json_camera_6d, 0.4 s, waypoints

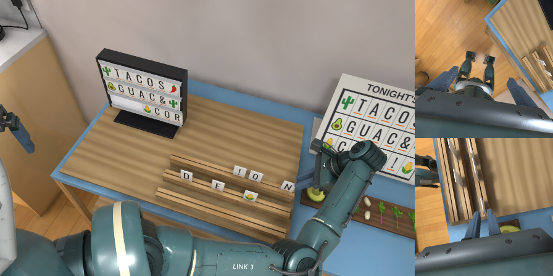R 270 128 803, -49 41 77, 31 -75 59, 16. L -398 28 515, -6 60 80, 95 -21 23, 110. Base. Camera 832, 7 -60 -80
{"right": {"position": [0.270, 0.128, 0.803], "rotation": [-0.818, -0.522, -0.241, 0.305, -0.749, 0.588], "gripper": 0.016}, "left": {"position": [-0.398, 0.028, 0.515], "rotation": [-0.303, -0.772, 0.559, 0.951, -0.205, 0.231], "gripper": 0.110}, "base": [0.000, 0.000, 0.000]}

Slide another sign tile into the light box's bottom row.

{"right": {"position": [0.269, 0.136, 0.814], "rotation": [-0.820, -0.522, -0.235, 0.307, -0.748, 0.588], "gripper": 0.016}, "left": {"position": [-0.398, 0.028, 0.515], "rotation": [-0.303, -0.772, 0.559, 0.951, -0.205, 0.231], "gripper": 0.110}, "base": [0.000, 0.000, 0.000]}
